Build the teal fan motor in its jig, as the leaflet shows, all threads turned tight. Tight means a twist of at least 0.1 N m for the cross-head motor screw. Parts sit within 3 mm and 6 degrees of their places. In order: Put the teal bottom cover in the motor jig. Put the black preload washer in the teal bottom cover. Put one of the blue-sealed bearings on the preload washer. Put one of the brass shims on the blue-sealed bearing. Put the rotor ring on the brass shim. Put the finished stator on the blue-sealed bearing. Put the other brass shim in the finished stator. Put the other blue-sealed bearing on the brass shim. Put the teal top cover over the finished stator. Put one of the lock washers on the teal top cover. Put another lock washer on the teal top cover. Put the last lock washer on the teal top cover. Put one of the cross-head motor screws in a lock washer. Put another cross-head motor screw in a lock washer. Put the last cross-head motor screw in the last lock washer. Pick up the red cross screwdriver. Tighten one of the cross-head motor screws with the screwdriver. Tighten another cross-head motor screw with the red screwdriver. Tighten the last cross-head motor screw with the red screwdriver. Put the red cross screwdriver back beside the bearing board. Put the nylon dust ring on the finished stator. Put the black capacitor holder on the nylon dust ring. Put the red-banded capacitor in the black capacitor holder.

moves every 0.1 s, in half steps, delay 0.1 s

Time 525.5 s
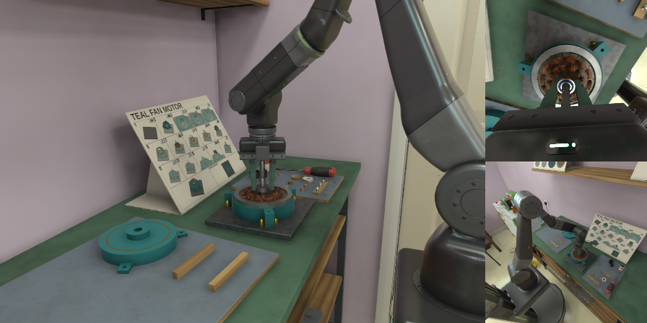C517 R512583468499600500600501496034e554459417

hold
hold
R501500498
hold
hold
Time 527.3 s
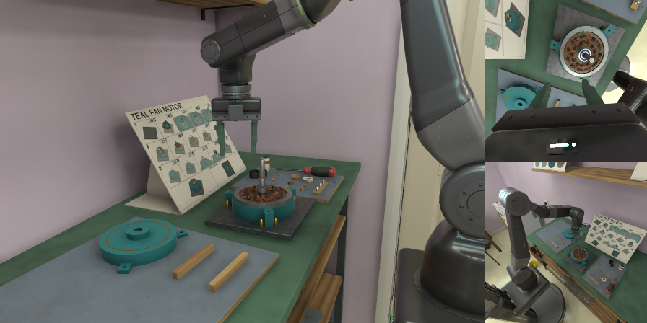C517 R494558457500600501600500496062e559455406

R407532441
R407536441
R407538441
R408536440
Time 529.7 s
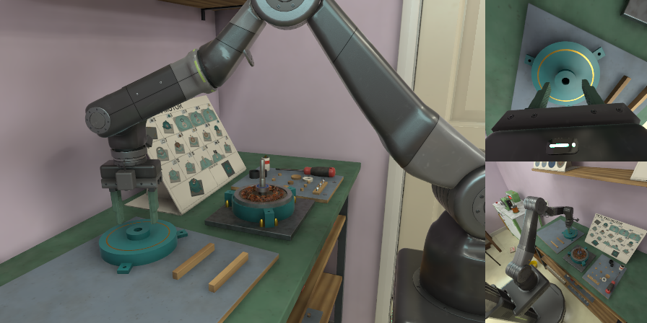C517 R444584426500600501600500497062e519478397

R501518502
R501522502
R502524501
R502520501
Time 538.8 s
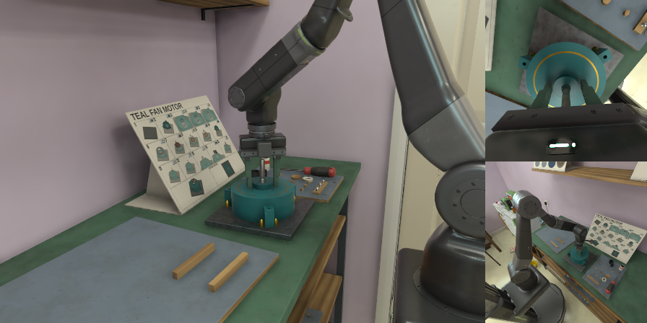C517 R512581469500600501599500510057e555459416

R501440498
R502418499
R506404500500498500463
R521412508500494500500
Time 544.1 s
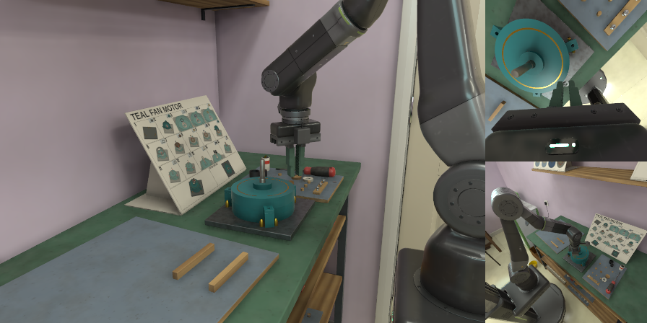C517 R529572461501600501596499530011e570452407

R432496421498526501500
R448510439498520501500
R464522457501514502500
R480532477501508502500
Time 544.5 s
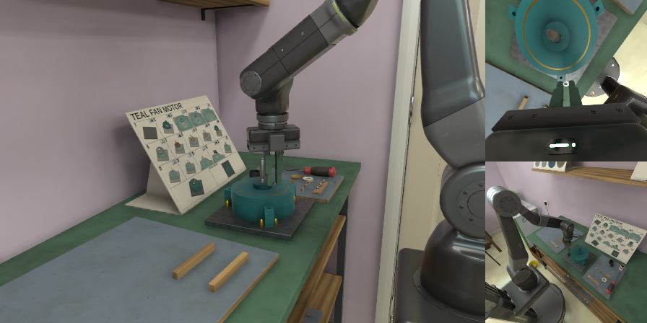C517 R517572447501600500599499514011e567451401

R491536490
R497528497498500501500
R499516498
R502506499
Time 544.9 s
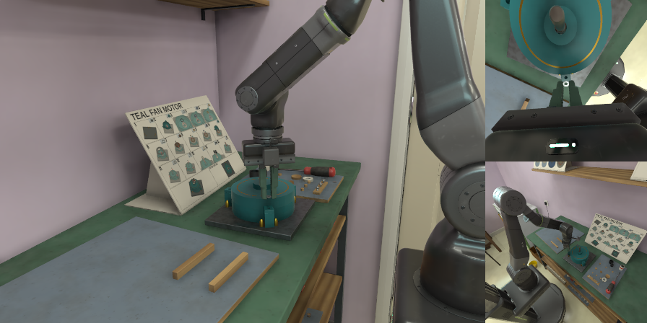C517 R514579444501600500599499510011e562453402

R502502499
hold
hold
R502512499
R502524499
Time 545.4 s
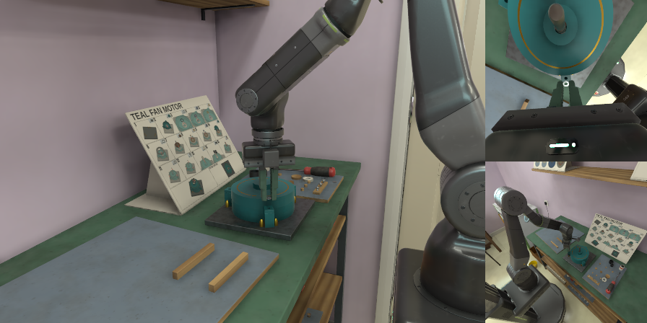C517 R514580444500600500599500510011e561453402

R502524499
R502518499
R502514499
R500510500
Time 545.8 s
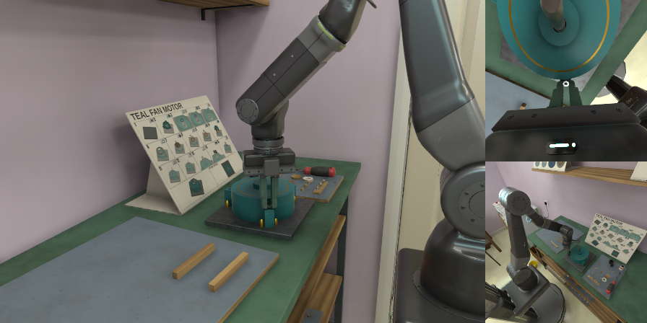C517 R514585444501600500599499510011e558455404

hold
R501502498
hold
hold
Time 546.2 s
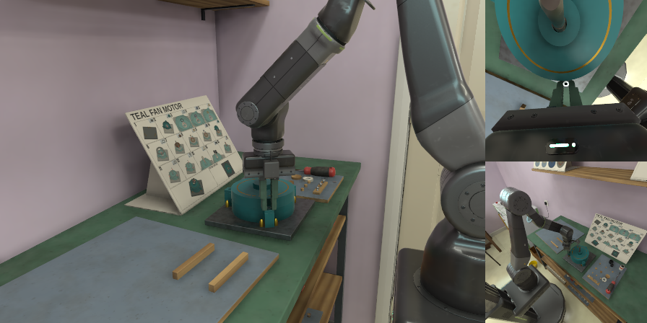C517 R514586444500600500599500510011e557455405

R502502499500500500510
R502502499500500500504
hold
hold
hold
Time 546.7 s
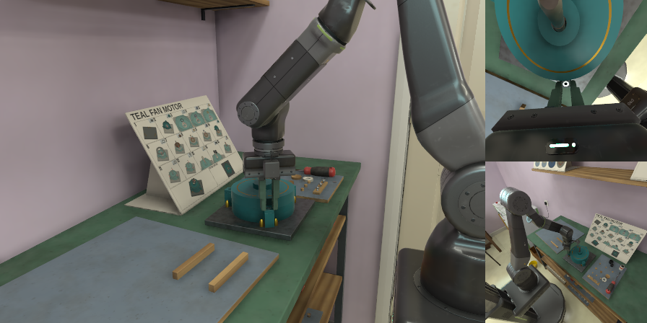C517 R514586444500600500599500510016e557455405

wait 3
R502496499
R502486499
R505466503
R510450512500500500505
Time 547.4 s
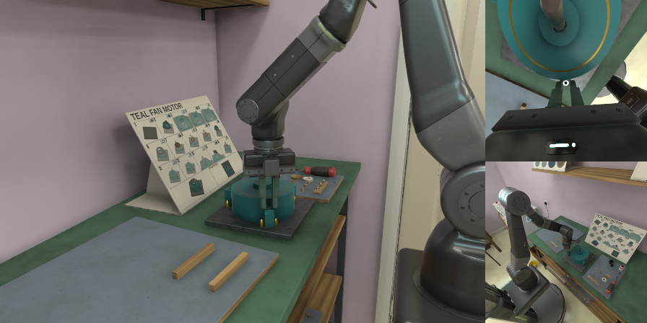C517 R514585444500600500599500510015e558455404

R527450534500498500500
R542460556500496500500
R557476577500494500500
R564490587502492499500
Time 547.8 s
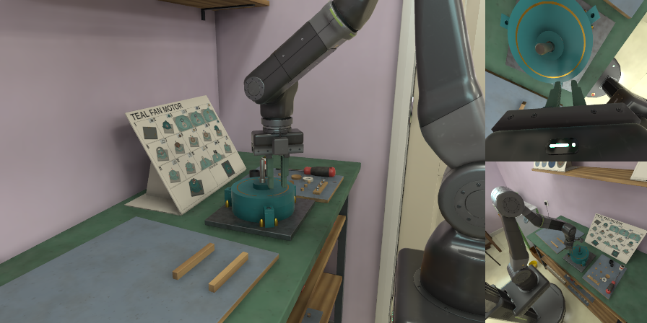C517 R521574453500600500599500512020e566452404

R570500592502492499500
R570504592500492500500
R570506592500492500500
R570510592501492498500
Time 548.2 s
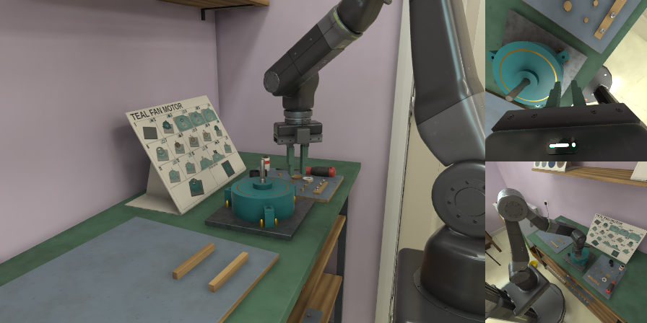C517 R535574473500600499598501518020e569453412

R570512592501492498500
R570514592502494499500
R570516592502494499500
R570518592502492499500
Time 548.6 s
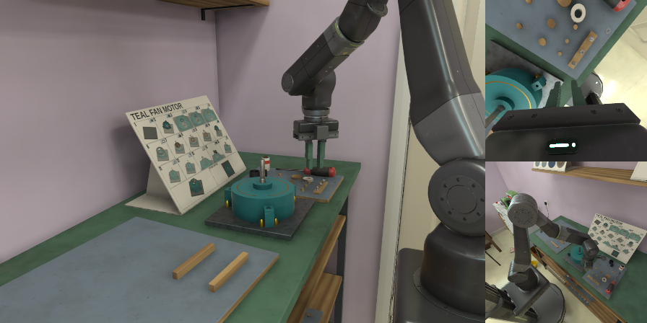C517 R548577490500600499597500523020e571457425

R567520590502492499500
R566522586502492499500
R556530575502494499500
R545542557502496499500
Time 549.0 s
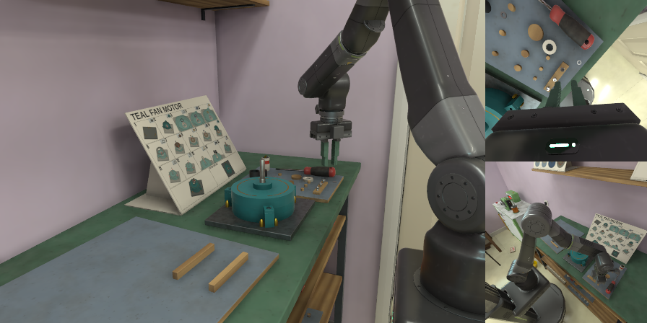C517 R563581510500600500596500529020e574463439

R527548534
R513544515
R503530503
R499516498
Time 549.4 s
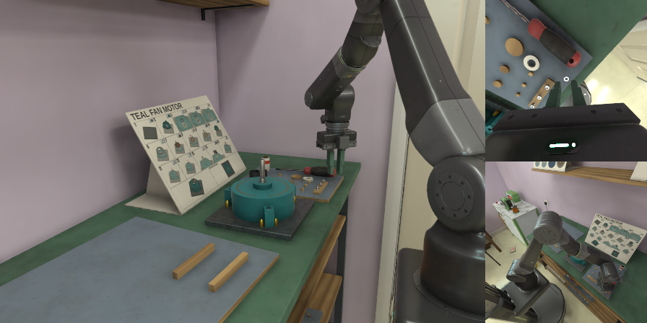C517 R569591519500600500595500530020e575470450

R499506498
hold
hold
hold
R501510498500498500500
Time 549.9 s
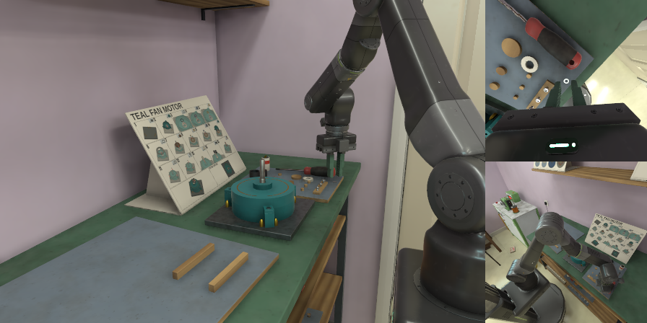C517 R569593519500600500595500530020e574471451

R501522498
R501524498
R499516498
R501508498
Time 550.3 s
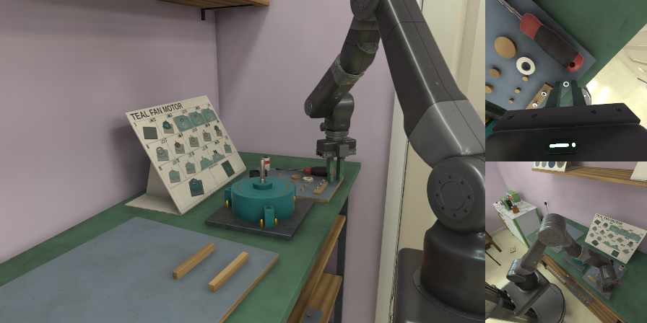C517 R569597519500600500595500531020e574473453

hold
R501500498500500500480
hold
hold
hold
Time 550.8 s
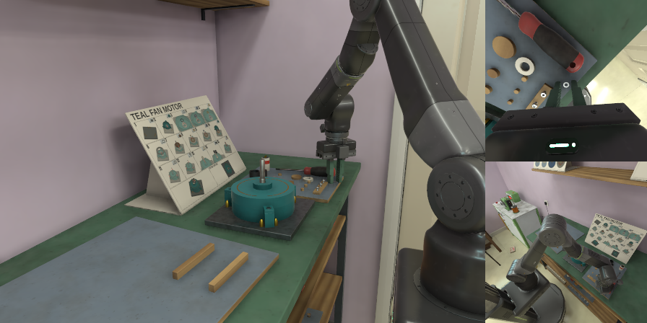C517 R569598519500600500595500531020e573473454

hold
hold
hold
hold
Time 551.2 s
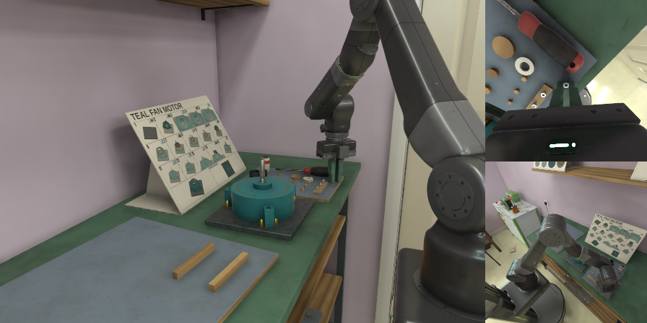C517 R570598519500600500595500531010e573473454

R499492498
R499484498
R492464494
R482448489500498500500
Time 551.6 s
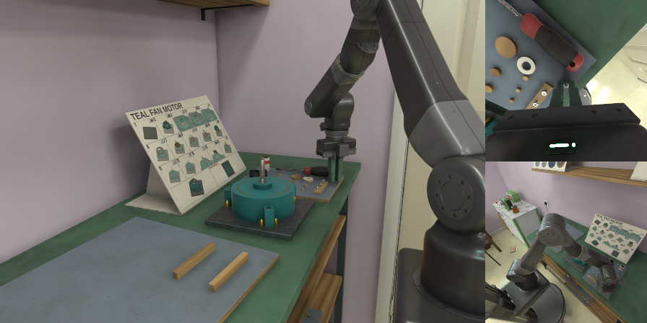C517 R569596519500600500595500531010e574473453

R457442476500488500500
R434446464500478500500
R414454453500472500500
R404464448500470500500
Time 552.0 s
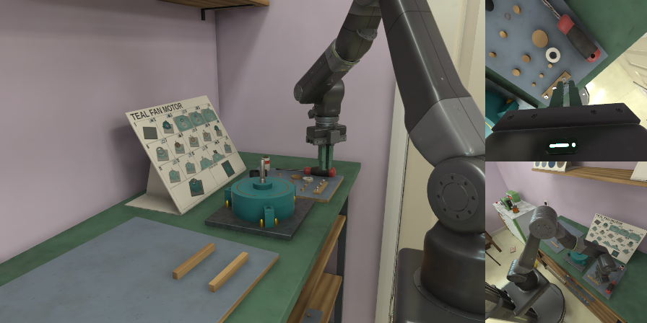C517 R558584513500600501591500541010e571467444

R402470446500470500500
R400472447498470501500
R399472445498470501500
R399474445500470500500
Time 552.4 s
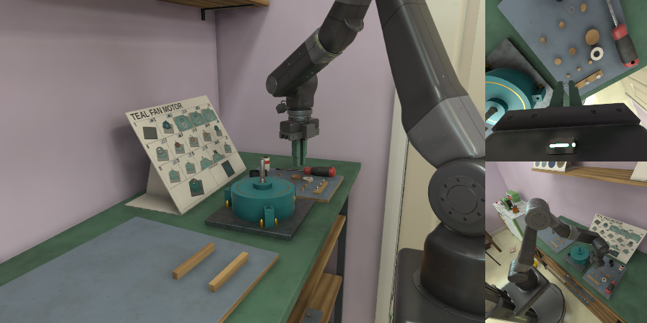C517 R537578502501600500579499561010e564463434

R399476445501468502500
R399480445499468502500
R399484445498470501500
R399490445500470500500
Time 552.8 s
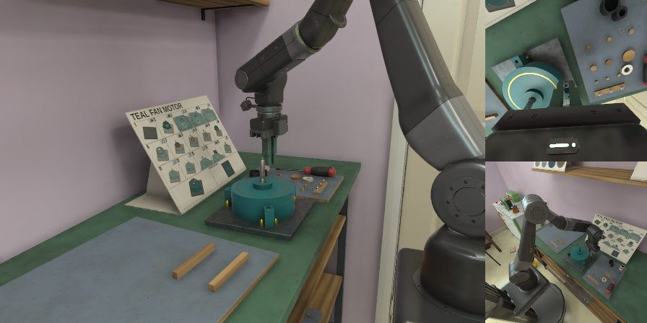C517 R515573491500600500563500578010e557462426

R404494448501470502500
R416496452501472502500
R437506465500480500500
R457518476500486500500
